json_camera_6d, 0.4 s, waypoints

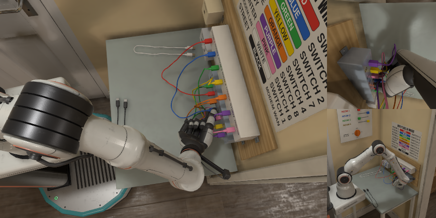R 178 20 846, 43 -84 33, -11 32 94, 6, tips 23 46 176, 22 86 178, 9 62 106, -14 57 94, -31 55 85. Camera 920, -1 -32 -95
{"arm": {"position": [0.178, 0.020, 0.846], "rotation": [0.894, 0.445, -0.045, -0.111, 0.318, 0.941], "gripper": 0.006, "thumb": [0.023, 0.046, 0.176], "index": [0.022, 0.086, 0.178], "middle": [0.009, 0.062, 0.106], "ring": [-0.014, 0.057, 0.094], "little": [-0.031, 0.055, 0.085]}}

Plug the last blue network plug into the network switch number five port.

{"arm": {"position": [0.164, 0.021, 0.844], "rotation": [0.897, 0.440, -0.043, -0.111, 0.319, 0.941], "gripper": 0.000, "thumb": [0.022, 0.061, 0.172], "index": [0.024, 0.072, 0.174], "middle": [0.009, 0.062, 0.098], "ring": [-0.014, 0.057, 0.088], "little": [-0.029, 0.057, 0.079]}}
